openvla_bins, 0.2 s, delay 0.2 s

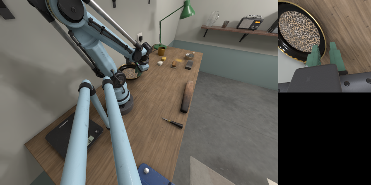R -7 -140 667, -21 39 90, 49 83 -25, 22. Camera 468, 0 -69 -72

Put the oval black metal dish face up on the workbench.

126 132 136 126 128 128 60
